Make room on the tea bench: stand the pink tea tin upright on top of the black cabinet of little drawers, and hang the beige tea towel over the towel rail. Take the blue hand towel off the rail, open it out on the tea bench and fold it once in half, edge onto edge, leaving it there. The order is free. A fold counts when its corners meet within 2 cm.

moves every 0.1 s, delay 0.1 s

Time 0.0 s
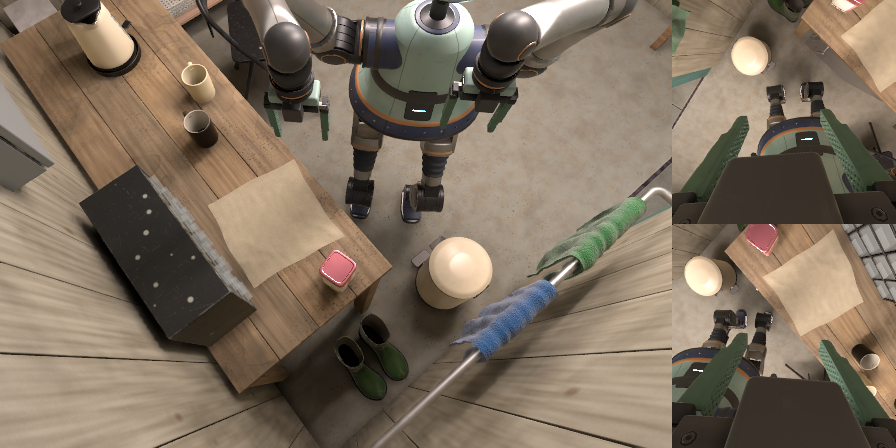C571 R483682358499600500401499512080e466650422 L564681362500600499401500511080e620644401

hold
R501503499499501500500
R503509498498501501500
R506519495495502502500e487507503
R509530491491504503500e480512501
R512540488489506504500e477516499
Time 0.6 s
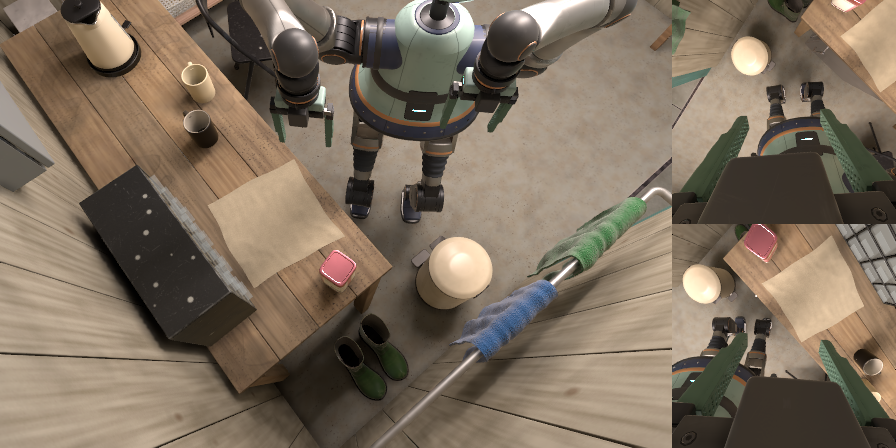C571 R485688356497600495401498514080e464651423 L564681362500600499401500511080e620644401

R515546486487507505500e478518494
R516549485486508505500e480520489
R516550485485508504500e483521484
R515549485486507504500e489520480
R515548485486507505500e498514478
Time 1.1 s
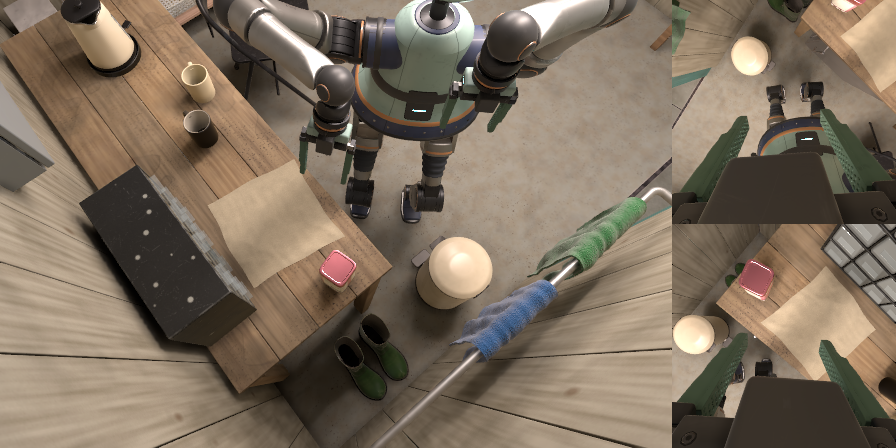C571 R492711349486595473404494527080e453661418 L564681362500600499401500511080e620644401

R515549485485508505500
R515547485486508505500
R515549486486507505500
R514548486486507505500
R514547486486508504500
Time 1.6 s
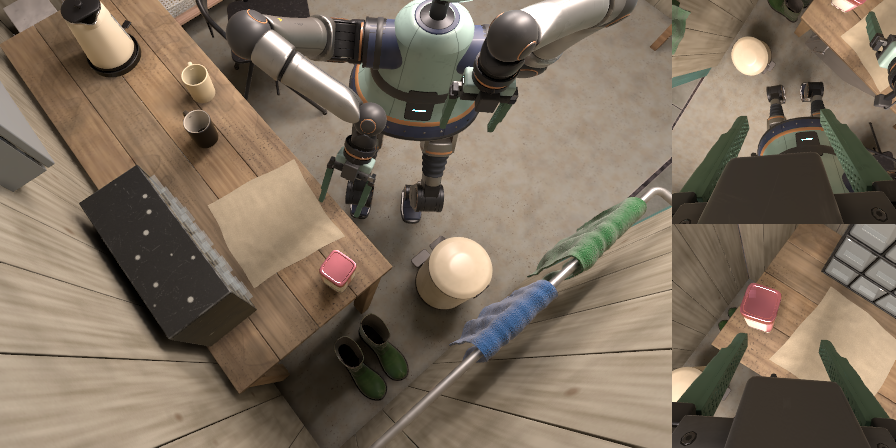C571 R502740340470582450410493542080e459664404 L564681362500600499401500511080e620644401

R514547485485508504500
R514547485485508505500
R514548485486507505500e542542456
R510547486488505503500e526555463
R505549486491504502500e517556472
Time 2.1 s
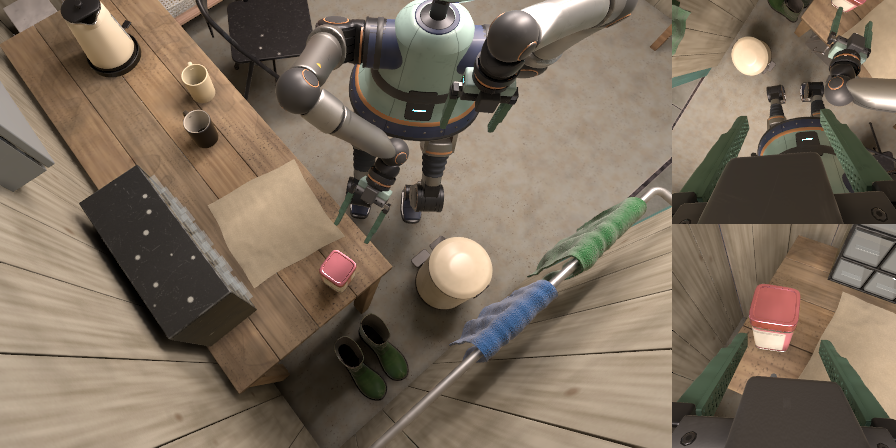C571 R510767332456563436417497555080e482677380 L564681362500600499401500511080e620644401

R500545486494503501500e509551482
R496541488e501546489
R494531491499500500500e496530495
R495520494500500500500
R498511497
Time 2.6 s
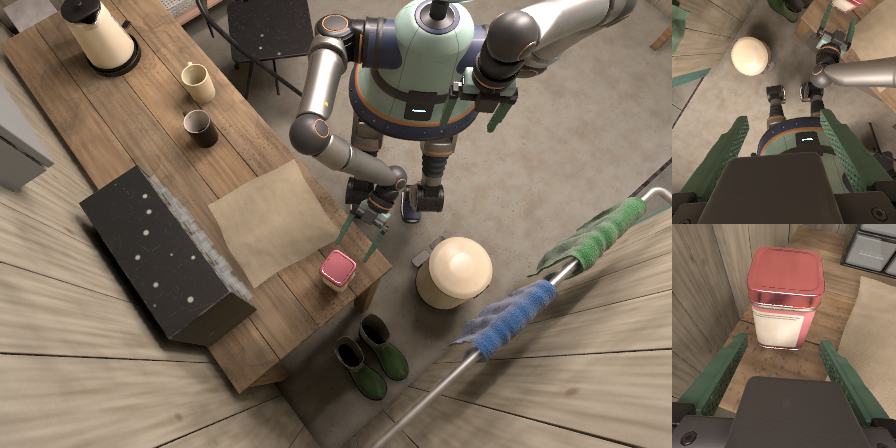C571 R508788326452557433419500558080e486702371 L564681362500600499401500511080e620644401

hold
hold
R500500500
R499501498
R498502496
R496504492500499500500
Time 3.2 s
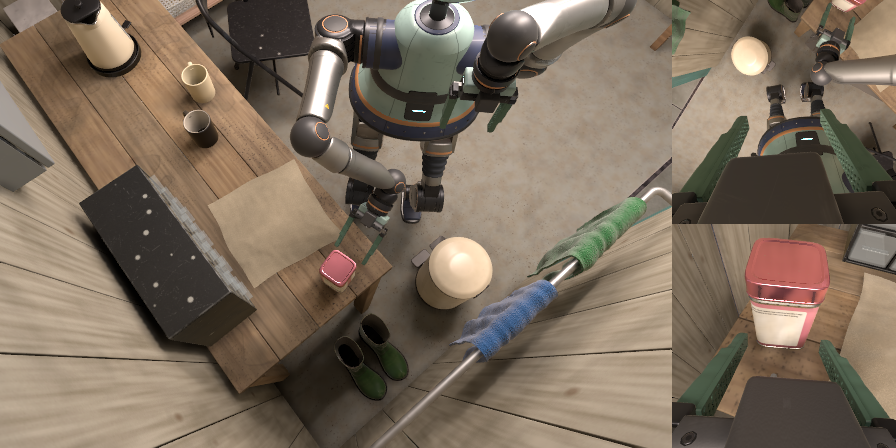C571 R508790326452557433419500558080e486704371 L564681362500600499401500511080e620645401

R494506488e490509501
R491507485500499500500e485513502
R490506484e488511502
R490505483e494506501
R490505483e496502501
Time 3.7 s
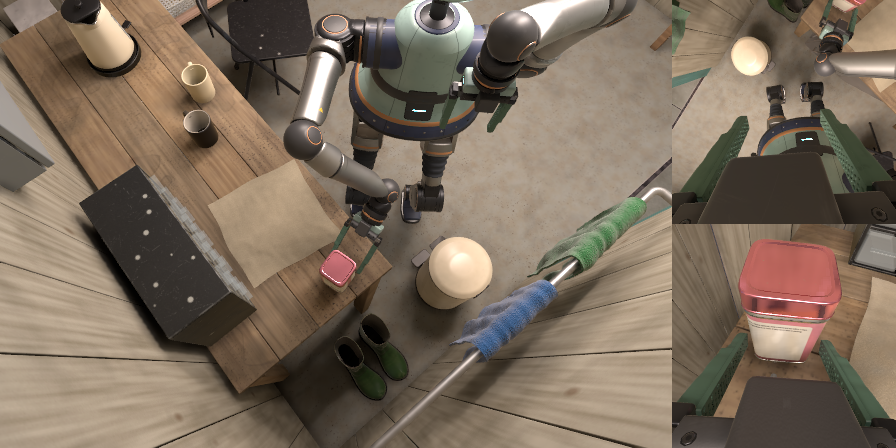C571 R504793319453557433418500557080e482709371 L564681362500600499401500511080e620644401

R489505484
R489505484
R490503485
R492504488e492506502
R495503492e492510503
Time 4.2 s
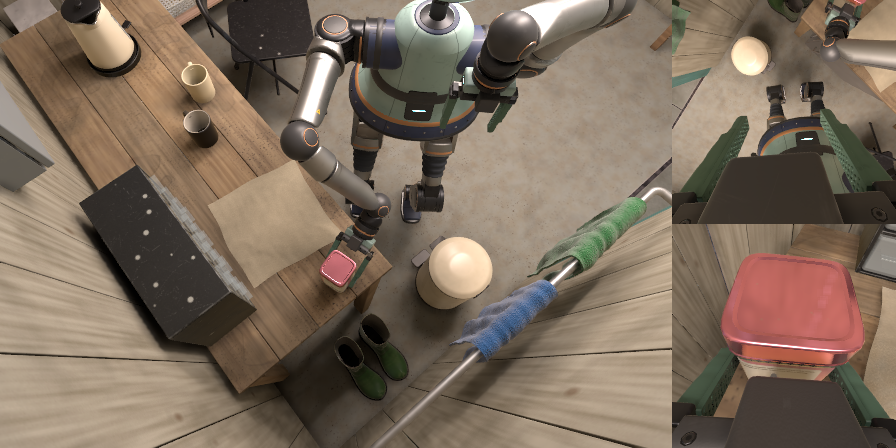C571 R498795311453557433418500557080e480710372 L564681362500600499401500511080e620644401

R497502496e494506502
R499500498e497503501
hold
hold
R500500500500500500496
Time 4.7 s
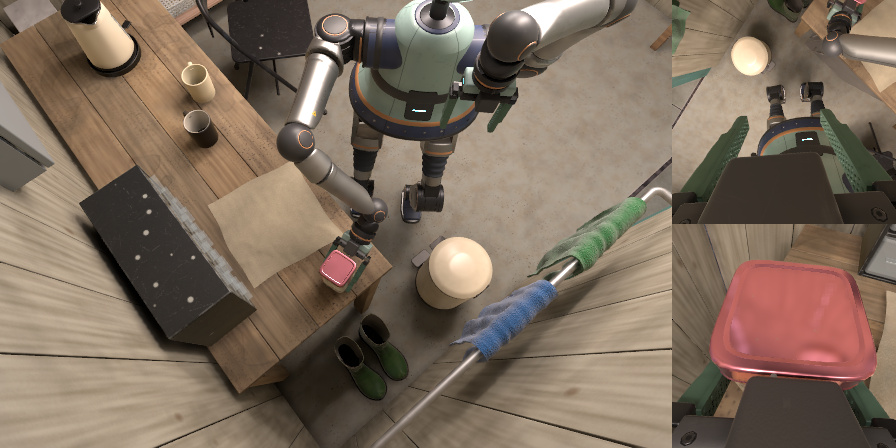C571 R497796308453557433418500557080e478713372 L564681362500600499401500511080e620644401

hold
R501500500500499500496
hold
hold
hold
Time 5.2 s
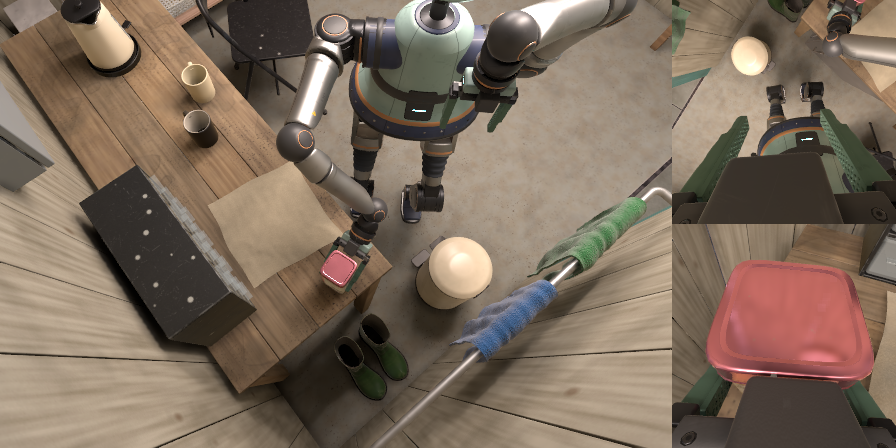C571 R497796308453557433418499557076e478713373 L564681362500600499401500511080e620644401

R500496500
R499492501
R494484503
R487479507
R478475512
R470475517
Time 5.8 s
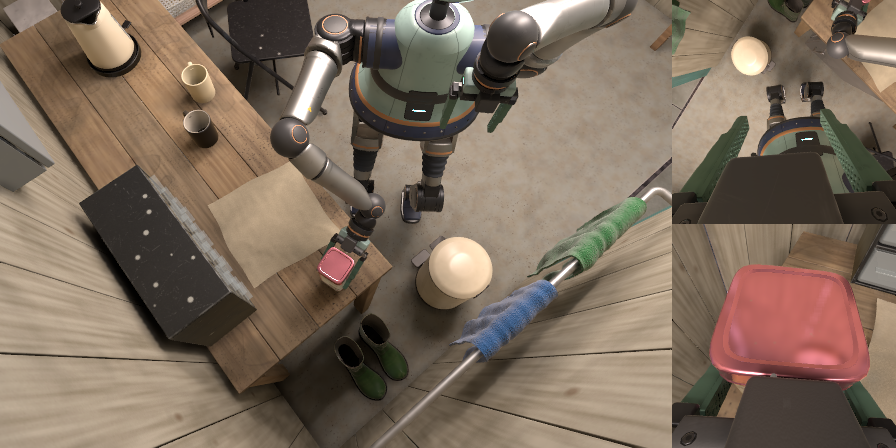C571 R494790310454558433417500557077e474708374 L564681362500600499401500511080e620644401

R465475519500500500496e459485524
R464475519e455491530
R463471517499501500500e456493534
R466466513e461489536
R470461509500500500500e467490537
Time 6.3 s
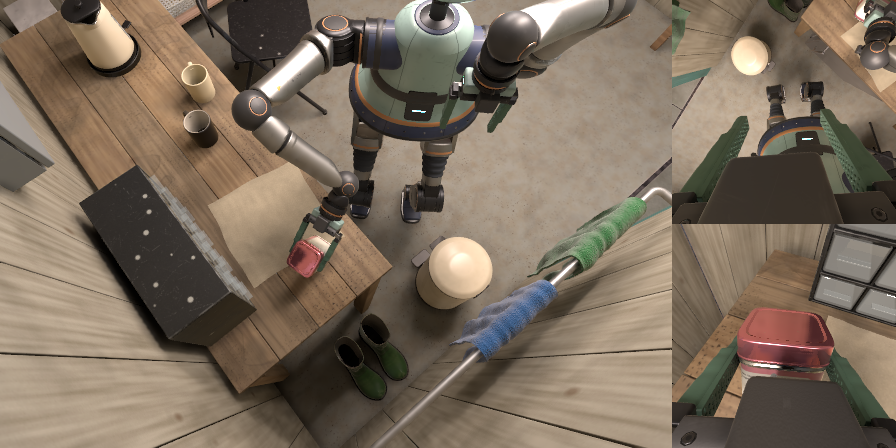C571 R476776320454558433418500557080e452701388 L564681362500600499401500511080e620644401

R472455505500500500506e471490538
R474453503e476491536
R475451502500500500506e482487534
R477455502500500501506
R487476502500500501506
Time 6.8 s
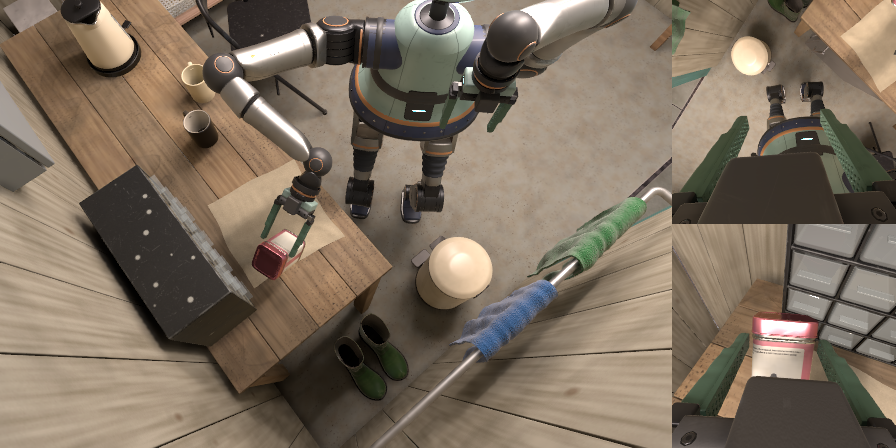C571 R460752323454558433418501557074e438695409 L564681362500600499401500511080e620644401

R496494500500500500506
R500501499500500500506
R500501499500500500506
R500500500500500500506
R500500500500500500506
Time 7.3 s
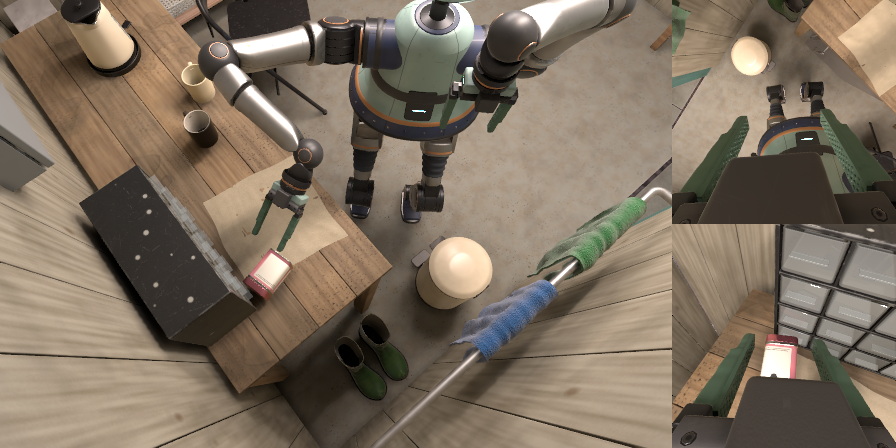C571 R457746323454558433418500557064e436693413 L564681362500600499401500511080e620644401

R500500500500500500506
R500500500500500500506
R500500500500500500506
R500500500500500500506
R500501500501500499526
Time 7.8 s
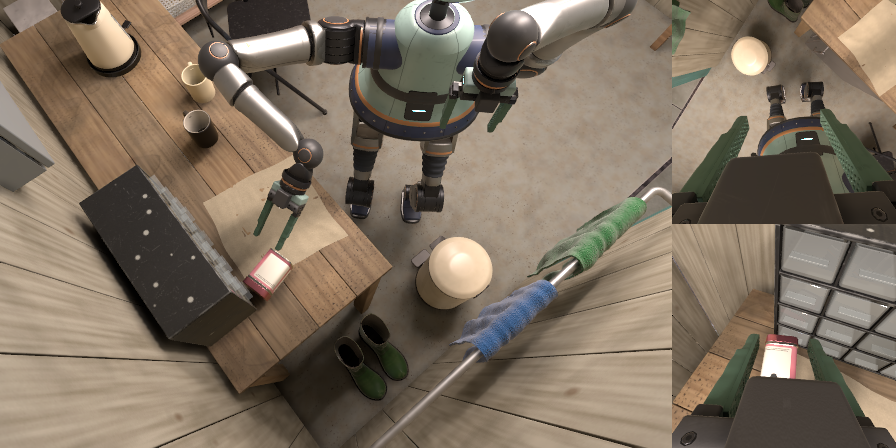C571 R457746323454558433418500557054e436693413 L564681362500600499401500511080e620644401

R500503499502500498500
R499506497505500497500
R498510496508500495500
R498513495511501492500
R497515494514501490500
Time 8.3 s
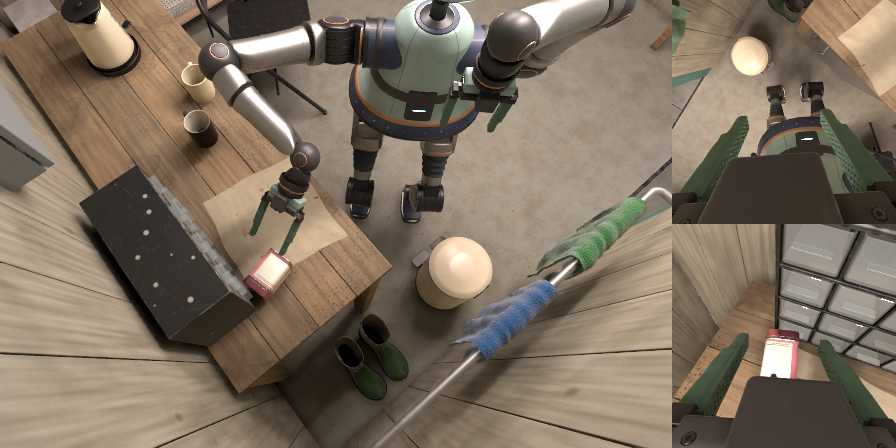C571 R456748322456563436418500557078e436693412 L564681362500600499401500511080e620644401

R498516493515500490500
R498516493515500490500
R498517494515501489500
R498516494515501489500
R498515493515500490500
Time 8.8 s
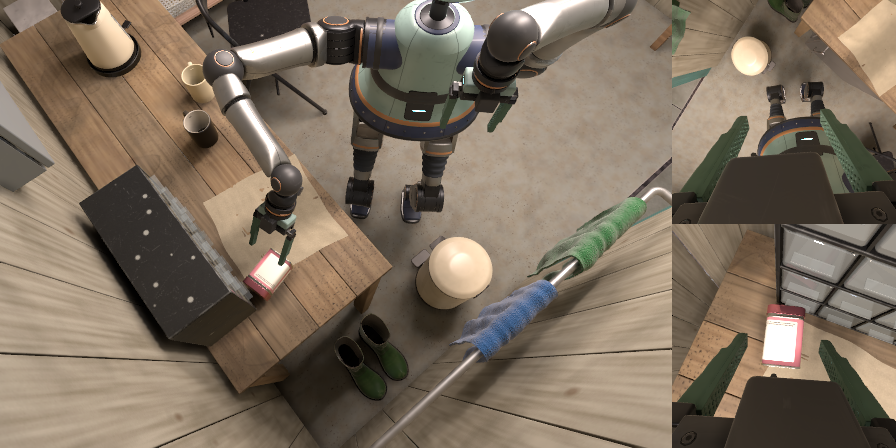C571 R455758319470586459419500559080e440693406 L564681362500600499401500511080e620644401

R498515493515500490500
R498517494514501490500
R498519495513501490500
R498522495513500490500
R498525496511500492500
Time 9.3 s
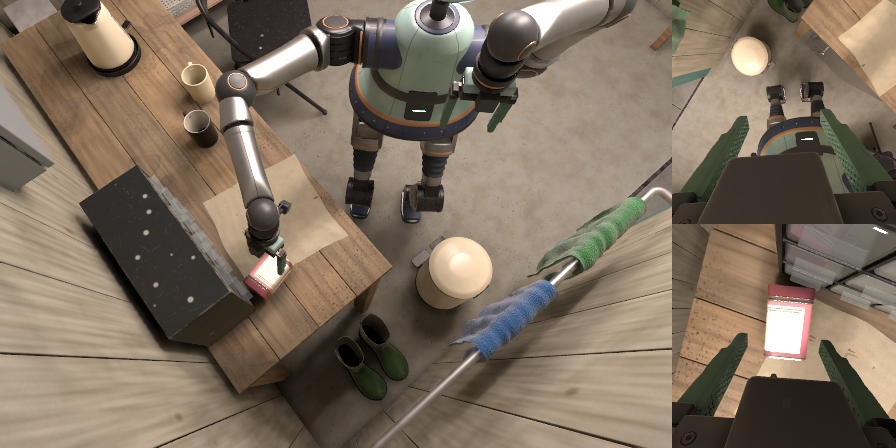C571 R454767316489598485420500560080e447698394 L564681362500600499401500511080e620644401

R498525497509500494500
R498521498506500496500
R499514498503500497500
R499506499
R500502500
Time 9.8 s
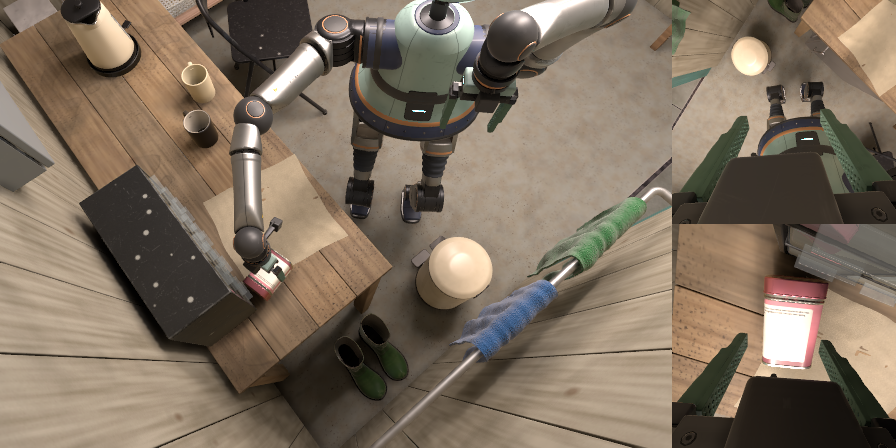C571 R453778314500600500420500560080e455707385 L564681362500600499401500511080e620644401

R500500500500500500500
hold
hold
R499502500
R498505501
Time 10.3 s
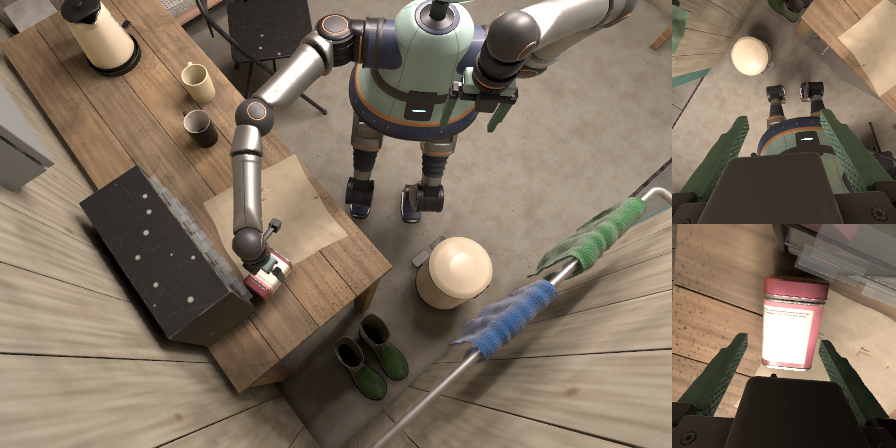C571 R453779314501600500420500560080e455707385 L564681362500600499401500511080e620644401

R497511502
R496515502
R497519502
R498520501
R499521501
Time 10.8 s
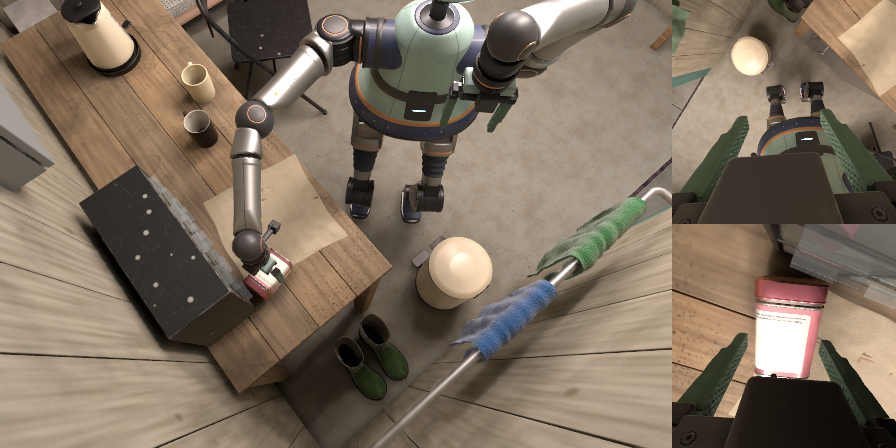C571 R451785315500600500420500559080e454710385 L564681362500600499401500511080e620644401

R500520499
R500521500
R500520500
R499518500
R500515499
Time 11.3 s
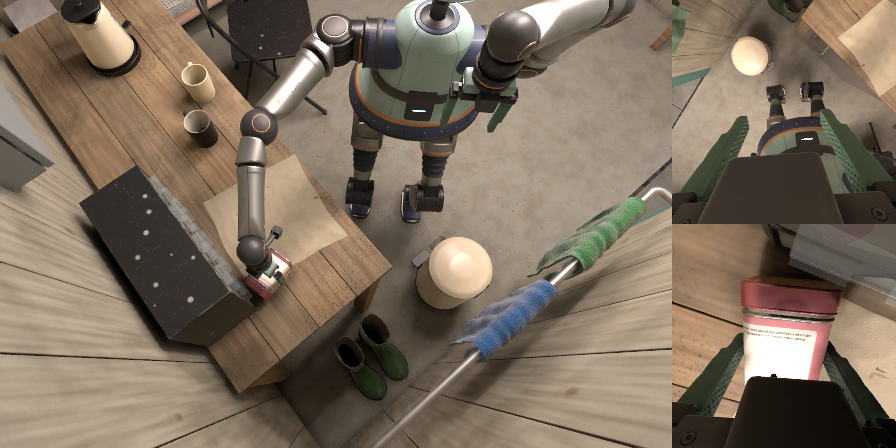C571 R451797316500600500420500559080e456716384 L564681362500600499401500511080e620644401

R500510499
R500507500
hold
hold
R500500500500500500493
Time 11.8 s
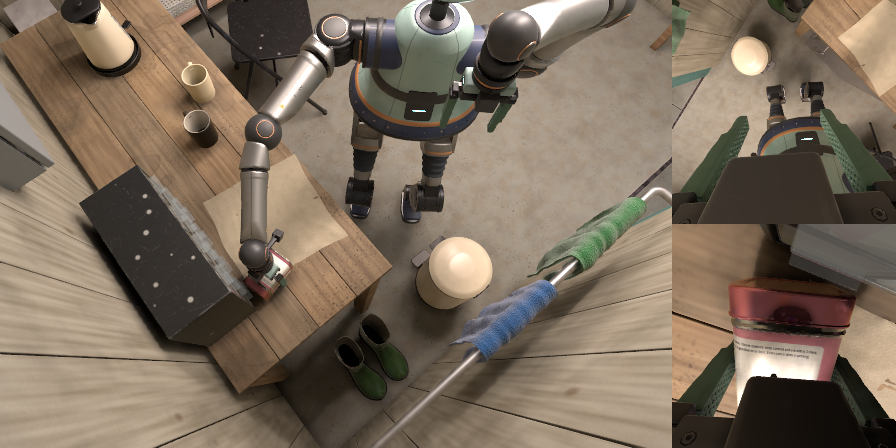C571 R451802315500600500420500559080e458720383 L564681362500600499401500511080e620644401

hold
R500500500500500500493
hold
R500500500500500500493
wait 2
R501496501
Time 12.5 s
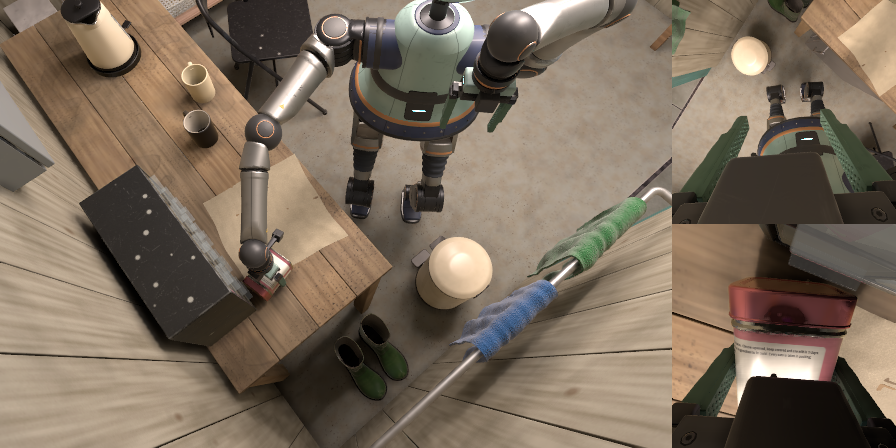C571 R451802315500600500420500559076e458720383 L564681362500600499401500511080e620644401

R502491503
R503483505499500501500e488482508
R504476506498500502500
R505471507495502504500
R504469507493503507500
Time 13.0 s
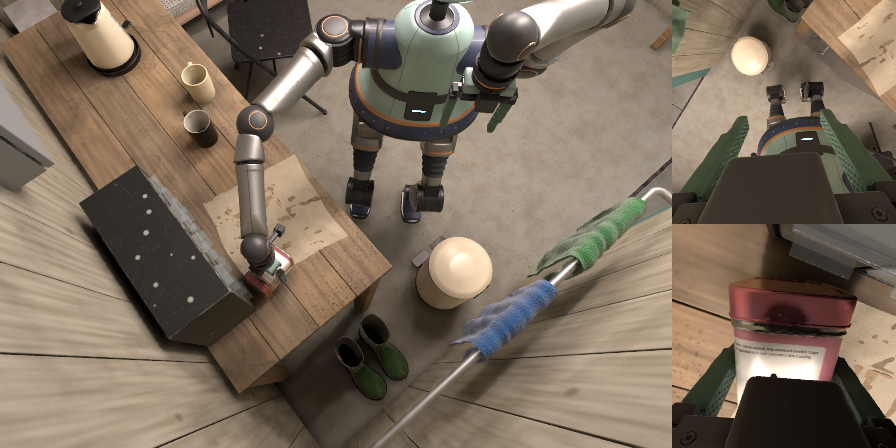C571 R452795317499600498419500559076e453713386 L564681362500600499401500511080e620645401

R503469506490504509500
R503470505488504510500
R503470504487504511500
R503471504487504511500
R503470504487505511500
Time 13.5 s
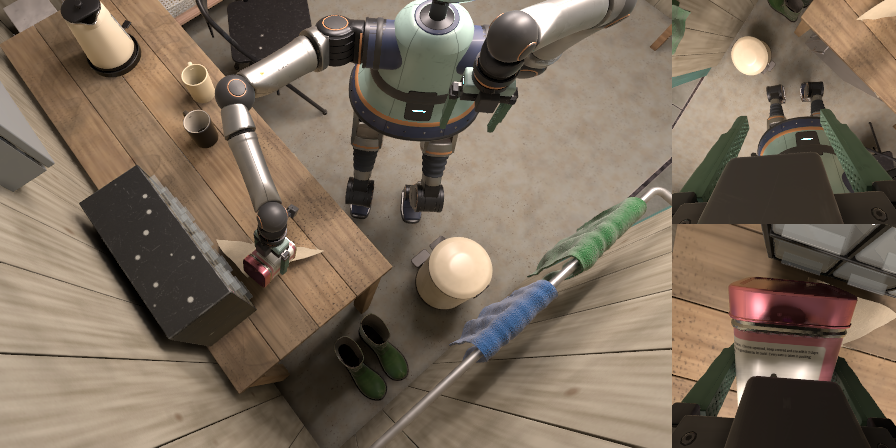C571 R454779320480596479424499565076e444700397 L564681362500600499401500511080e620645401

R502469505487505511500e493492512
R500467504487505512500
R499467503487505512500
R497464501488506513500
R494461500489506513500
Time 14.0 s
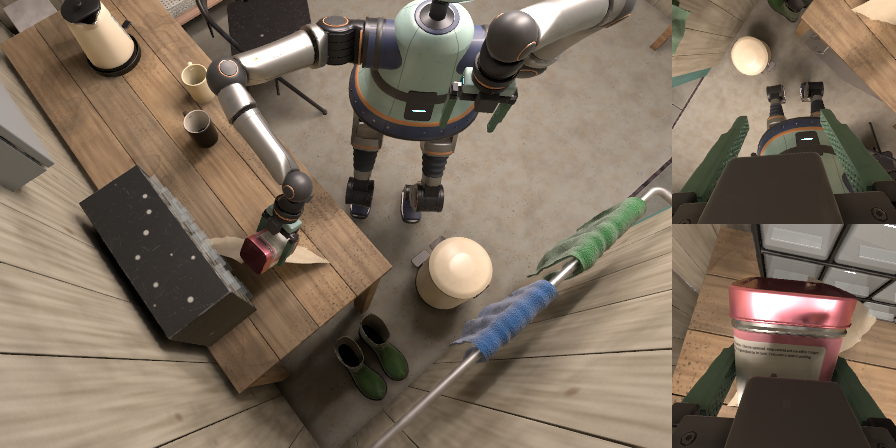C571 R455762322458581459430500571076e441694403 L564681362500600499401500511080e620644401

R491458499489506513500
R489456498490506514500
R489455497490507514500
R490454498490507514500e510483497
R491455498489507514500e511483497
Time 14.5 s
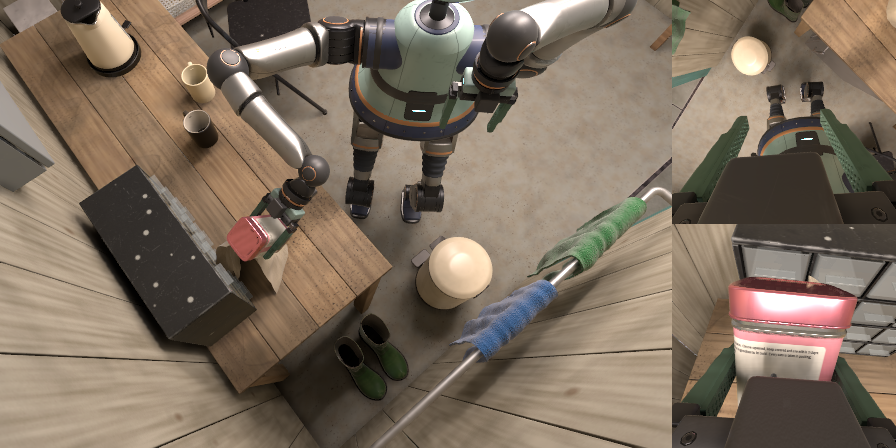C571 R450739321435558452439498579076e444687403 L564681362500600499401500511080e620644401

R490456498490507514500
R487458496490506514500
R484461493490506513500
R477471488492505512500
R470480481494504510500
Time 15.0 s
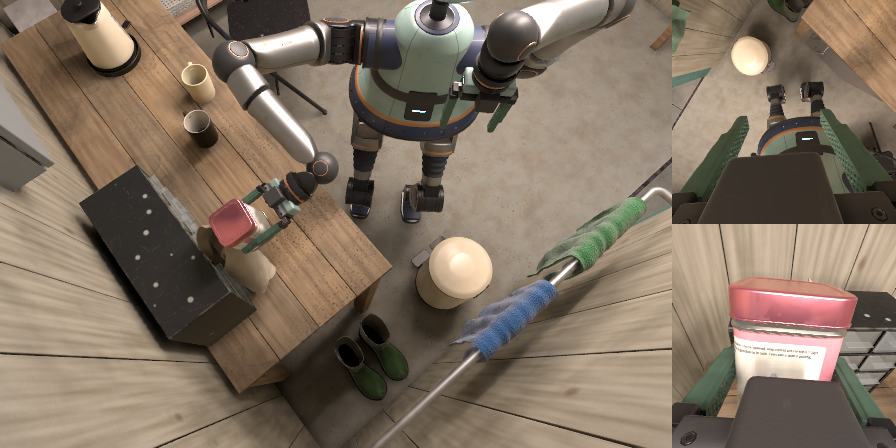C571 R443716319417530452450500586076e449681401 L564681362500600499401500511080e620645401

R462489474495504509500
R458494470495503509500
R457498469495502508500
R458500470496502507500
R464504474497501506500
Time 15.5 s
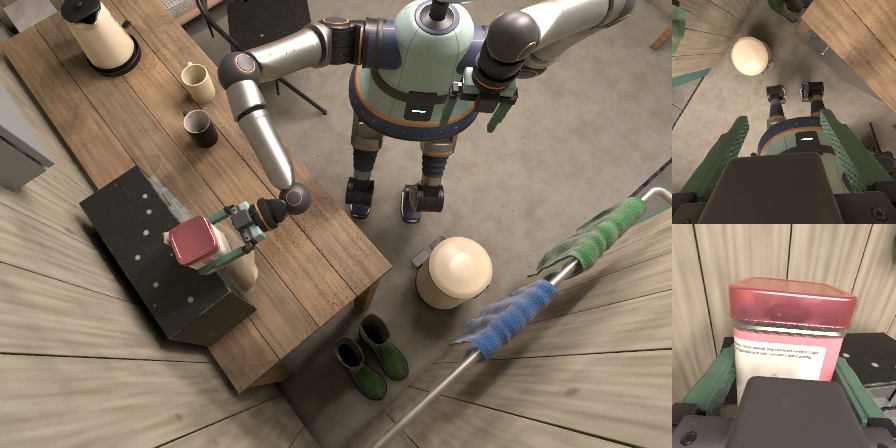C571 R423710306411510456456500590076e451684396 L564681362500600499401500511080e620645401

R472507479498501504500
R481509486499500502500
R489509491
R496506496
R499503499500500500500
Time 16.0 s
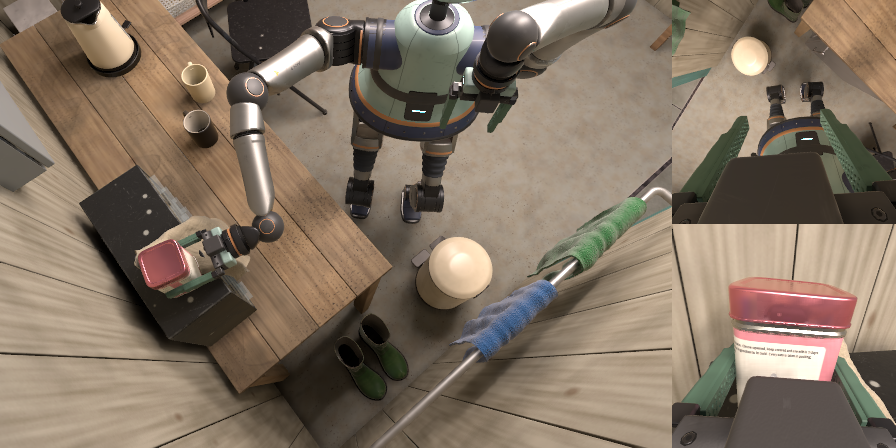C571 R409713296409502458458500591076e454691389 L564681362500600499401500511080e620645401

hold
hold
hold
hold
hold
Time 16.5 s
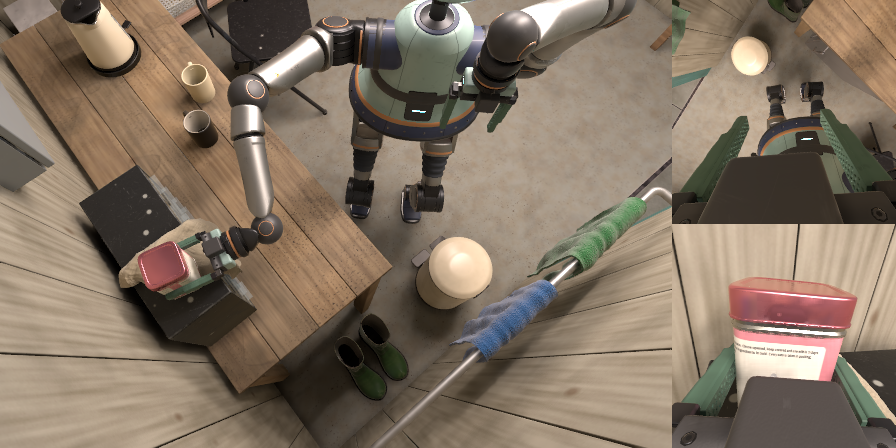C571 R409714296409502458458500591076e454692389 L564681362500600499401500511080e620645401

hold
hold
hold
hold
hold
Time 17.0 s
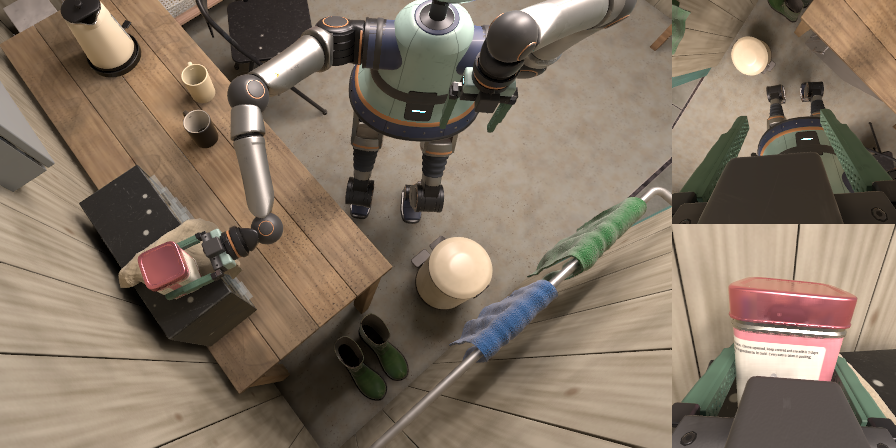C571 R409714296409502458458500591076e454692389 L564681362500600499401500511080e620645401

hold
hold
hold
hold
hold
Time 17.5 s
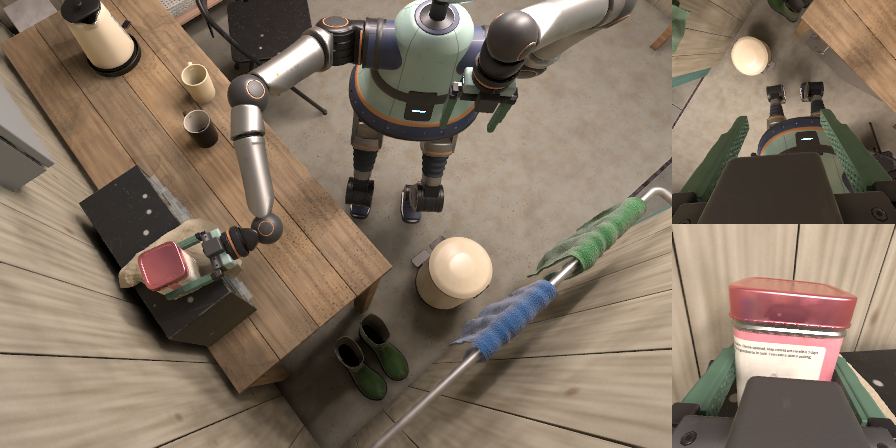C571 R409714296409502458458500591076e454692389 L564681362500600499401500511080e620645401

hold
hold
hold
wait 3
R500496500
R500491500
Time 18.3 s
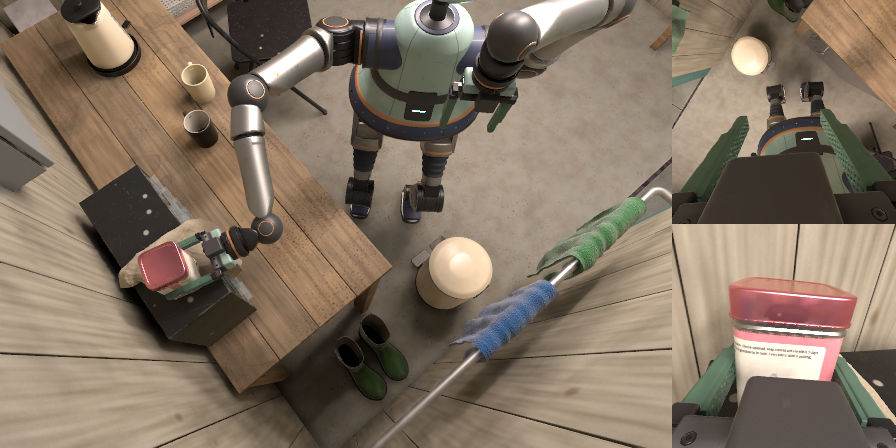C571 R409714296409502458458500591076e454692389 L564681362500600499401500511080e620645401

R500483500
R501477500
R501477500
R501479500
R500486500
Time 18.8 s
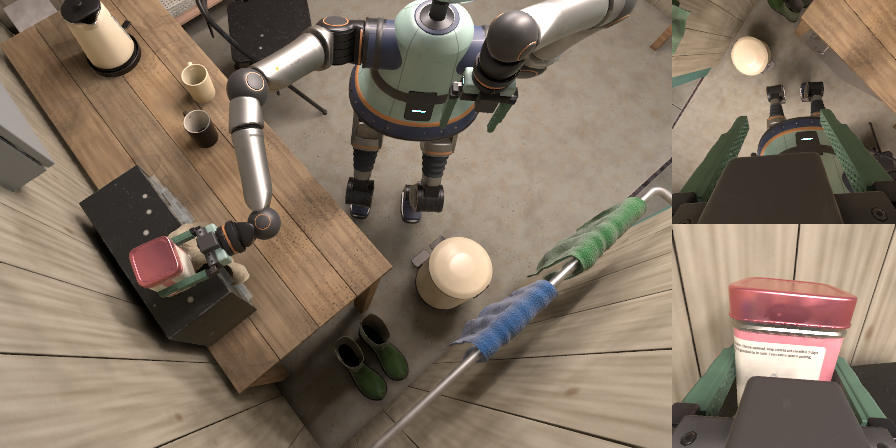C571 R409704295409502458458500591076e455688390 L564681362500600499401500511080e620645401

R500492500
hold
hold
hold
hold
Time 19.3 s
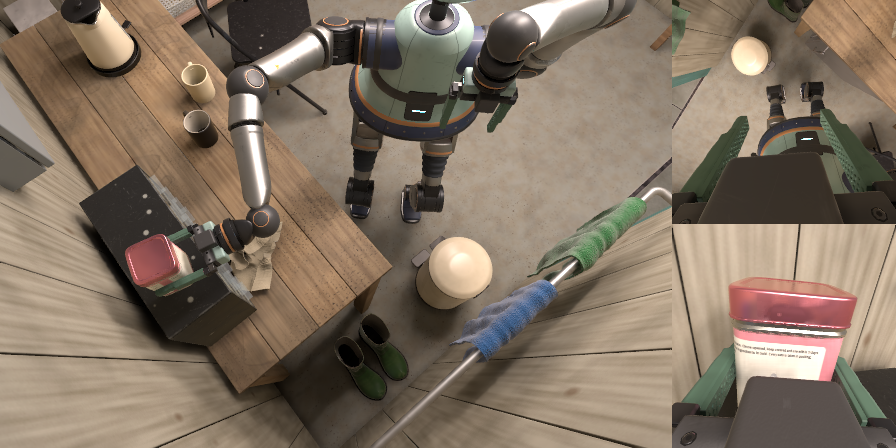C571 R409701295409502458458500591076e455687391 L564681362500600499401500511080e620645401

hold
hold
hold
hold
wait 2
R500503500
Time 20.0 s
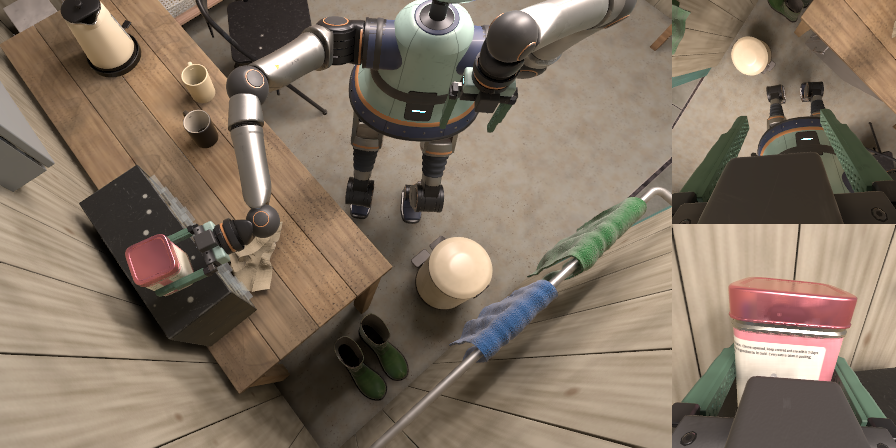C571 R409702295409502458458500591076e455687391 L564681362500600499401500511080e620645401

R500507500
R499515500
R499521500500500499500
R500524500
R500523500
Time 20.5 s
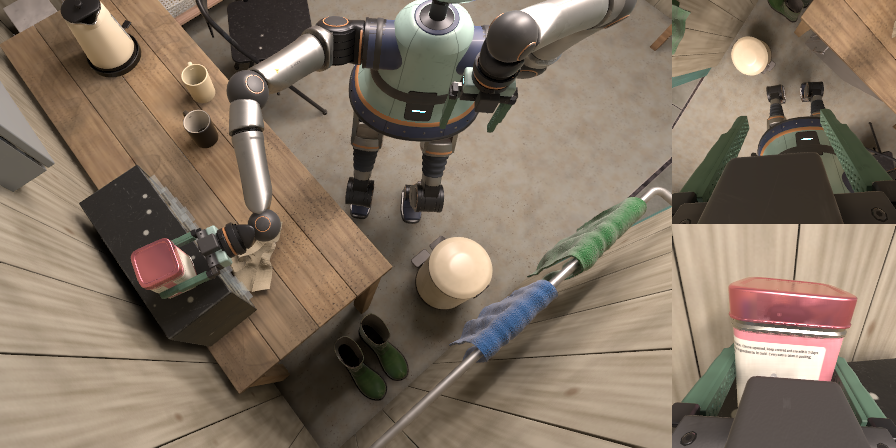C571 R409709295409503458458500591076e454690390 L564681362500600499401500511080e620645401

R500518500
R500512500501500499500
R500506500
R500505500500500499500
R500506500
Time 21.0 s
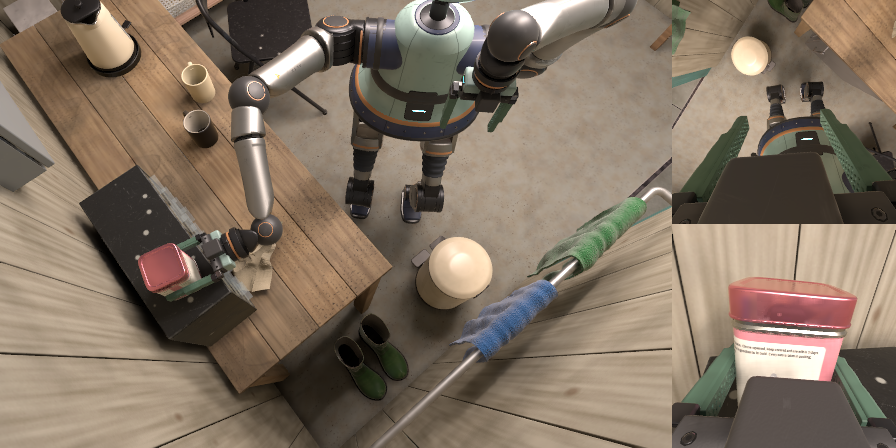C571 R409716295409503458458500591076e454693389 L564681362500600499401500511080e620645401

hold
hold
R500505500
R500504500
R500503500
R500501500
hold
R500501500500500499510
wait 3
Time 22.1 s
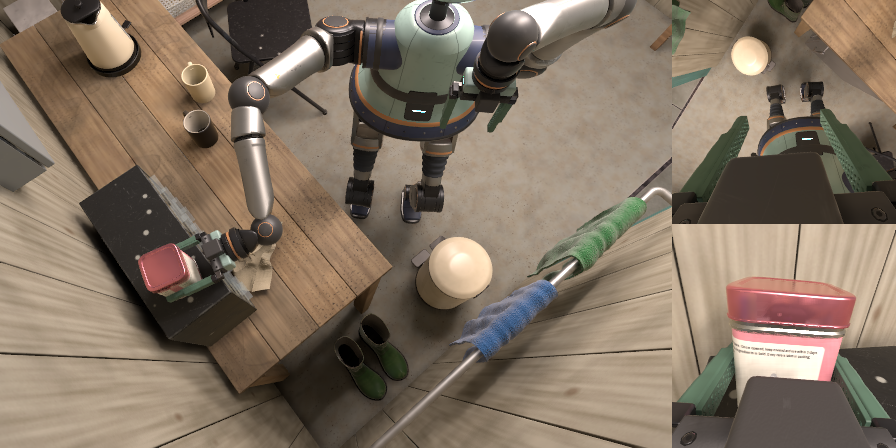C571 R408716295409504458458500591080e454693389 L564681362500600499401500511080e620645401

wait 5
R502500501
R505500502
R510499505
R515499508
R521498510
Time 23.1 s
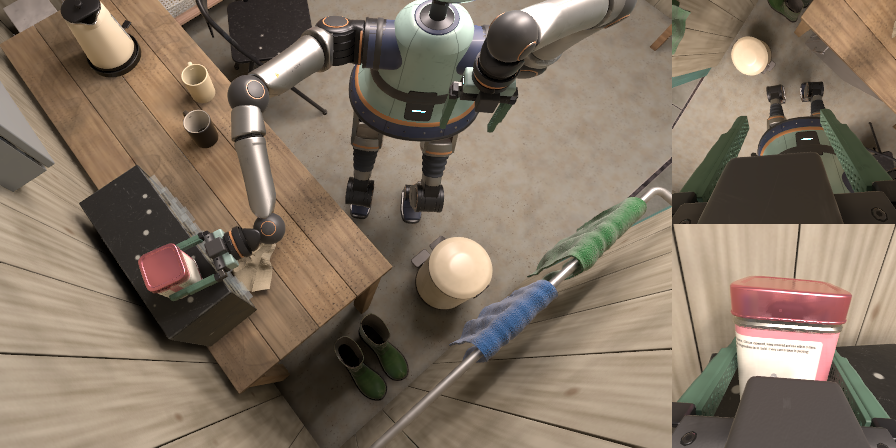C571 R411716296409504458458500591080e454692389 L564681362500600499401500511080e620645401

R525498512
R527499514
R527500515501500499500
R525504517502499497500e500490504
R522509518504499494493
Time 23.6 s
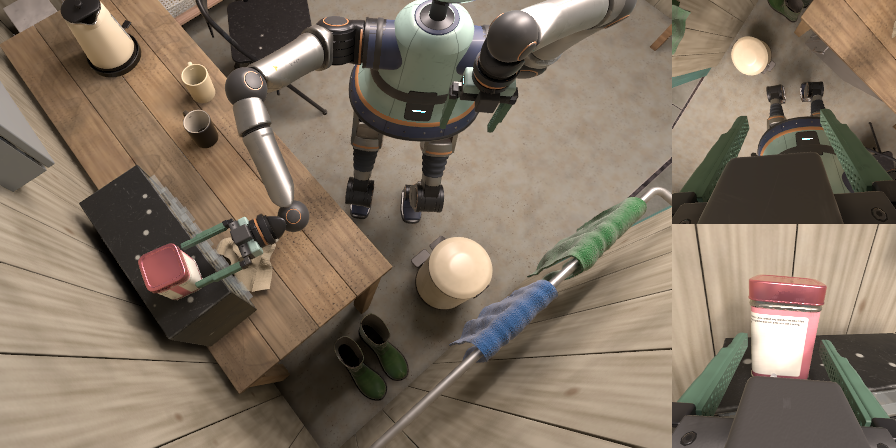C571 R424715303410505457457500590080e454688391 L564681362500600499401500511080e620645401

R518517520506498490500
R515523523507497486493
R514526524508496485493
R514526524509496485493
R515527524510496484493
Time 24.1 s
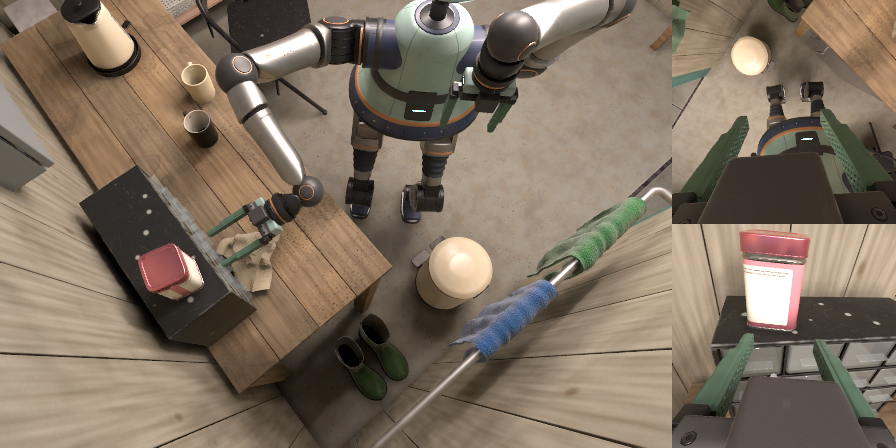C571 R433723313414524455454500589066e448686398 L564681362500600499401500511080e620645401

R514527524509496484493
R514528524509497484493
R512529523510497485493
R510532520510496485494
R508534517510497485500
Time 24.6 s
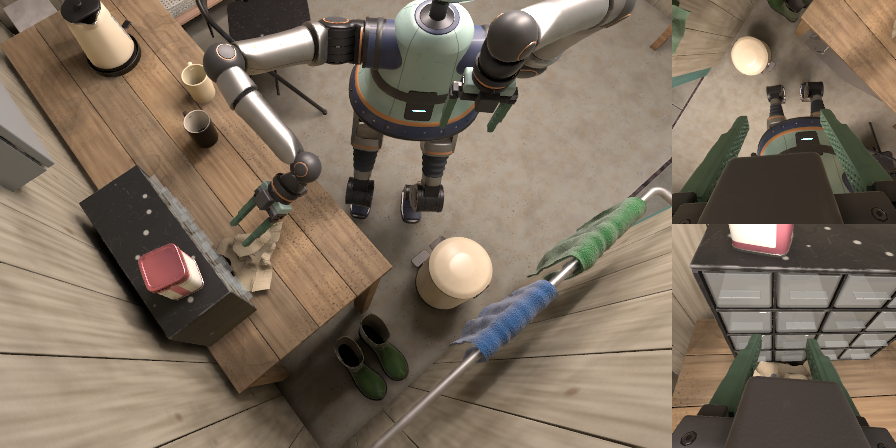C571 R442740327431558457447499585049e440689408 L564681362500600499401500511080e620645401

R505535514511497485500
R504537512511497485500
R503538511511497485500
R503538512511497485500
R503538512511497485500
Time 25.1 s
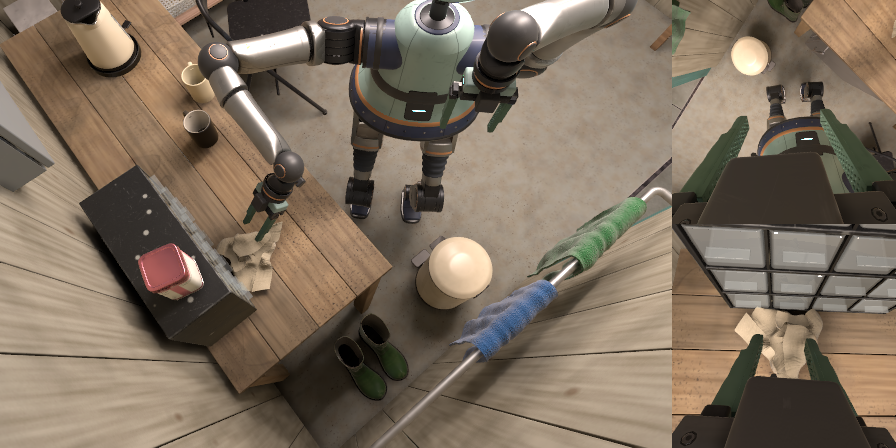C571 R445760335453582467442499581046e435696413 L564681362500600499401500511080e620645401

R504535511510498486500
R503532511509498487500
R502526509508498489500
R501519507506498492500
R501510503503499496500
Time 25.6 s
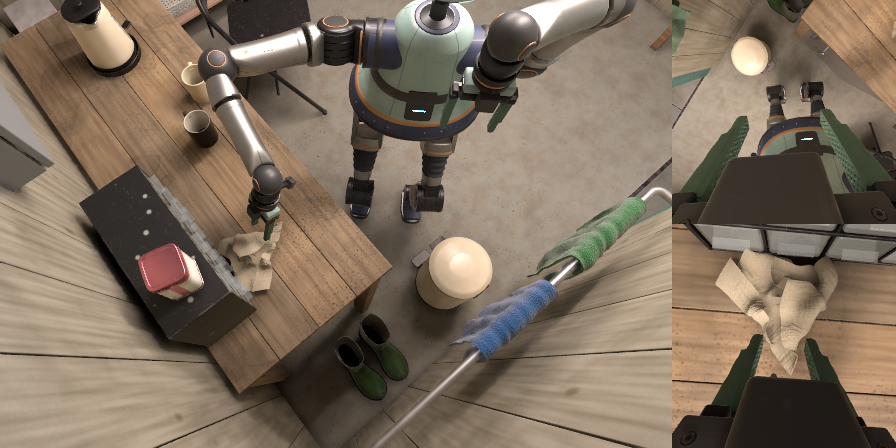C571 R446777341475595481438500579046e433702415 L564681362500600499401500511080e620644401

R501505502
hold
R500500500500500500500
hold
R500500499500500500484
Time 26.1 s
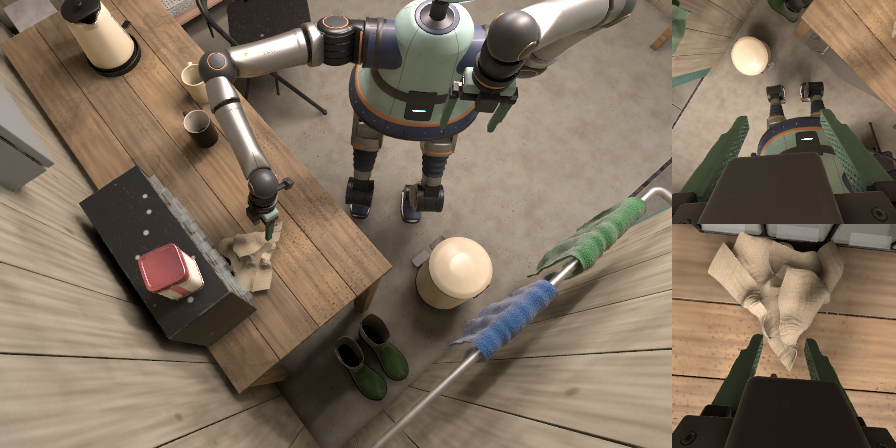C571 R447781342481597485437500578046e433703415 L564681362500600499401500511080e620644401

R499501499501500501500
R498502498503499503500
R496504495505499507500
R495507492507499511500
R494509491509499513500
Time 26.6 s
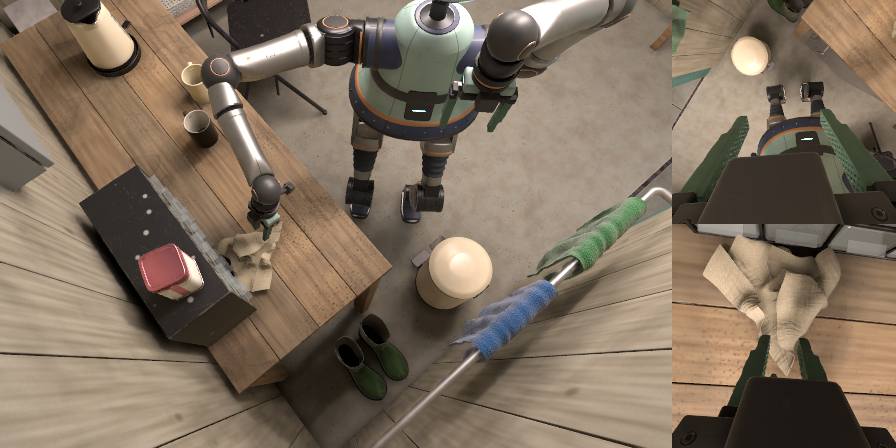C571 R446782341476596488437494577030e435702411 L564681362500600499401500511080e620644401

R493509490511498514500
R492509489511498515500
R492509488511498515500
R492508488510498515500e526516471
R492508489510498515500e527520473
